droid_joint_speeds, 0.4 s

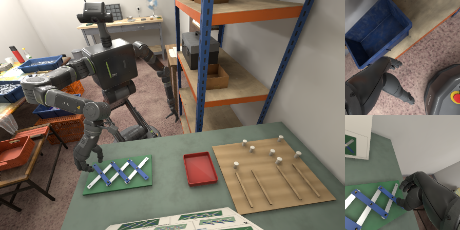R joints 109 43 -111 74 67 -93 107, 594 -406 940, 0 0 -100, 22 -98 0, 26, tips 14 26 124, 21 67 126, 4 66 125, -13 68 122, -28 69 109. L joints -2 42 -61 48 56 -7 65, 103 400 347, -26 -48 -84, -57 -62 54, 96, tips 15 12 123, 21 -106 124, 4 -106 125, -13 -107 122, -28 -104 102. Torso joints 239. Base. Camera 1081 -389 1472, -59 49 -65, 68 73 -6

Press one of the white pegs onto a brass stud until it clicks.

[0.00, 0.00, 0.00, 0.00, 0.00, 0.00, 0.00, 0.28, 0.002, -0.095, -0.003, -0.012, 0.091, -0.005, 0.006, -0.058, -0.122, 0.008, -0.070, -0.128, 0.019, -0.080, -0.102, 0.00, 0.00, 0.00, 0.00, 0.00, 0.00, 0.00, 0.00, 0.000, 0.000, 0.000, 0.000, 0.000, 0.000, 0.000, 0.000, 0.000, 0.000, 0.000, 0.000, 0.000, 0.000, 0.000, 0.000, 0.000, 0.000, 0.000]
